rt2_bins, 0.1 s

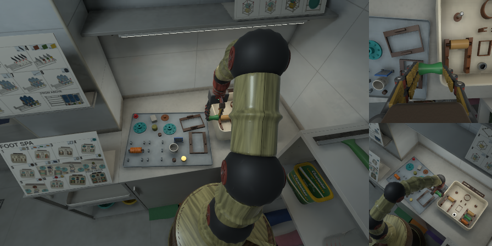R 466 -320 981, 1 1 -100, -42 -91 -2, 59. Base. Camera 39 148 1738, 50 -32 -81, -54 -84 0

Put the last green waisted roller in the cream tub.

0 121 111 126 128 130 129 160 128 128 128
